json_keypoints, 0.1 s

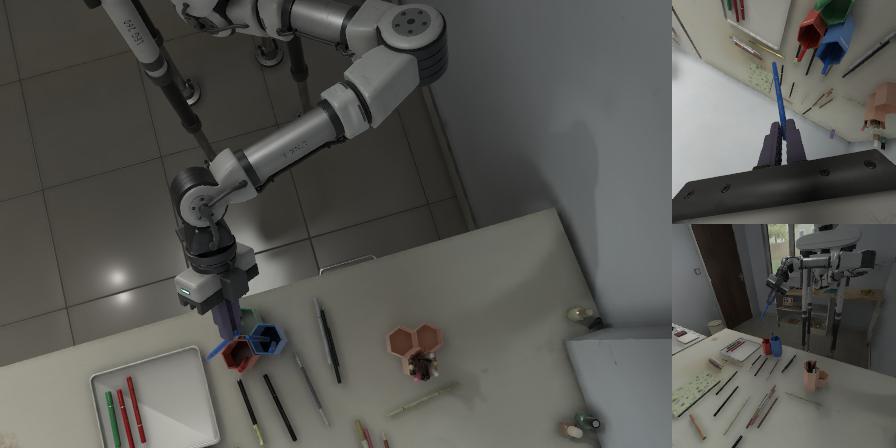R 735 -206 315, 70 -25 -67, -23 80 -55, 8. Camera 832 -70 1258, -17 8 -98, 45 89 -1
{"arm": {"points": [650.6, -175.2, 394.8, 737.7, -216.7, 322.1, 731.3, -194.4, 306.9]}}

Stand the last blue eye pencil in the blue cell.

{"arm": {"points": [653.8, -143.9, 383.8, 736.3, -186.0, 306.8, 737.9, -167.0, 300.7]}}
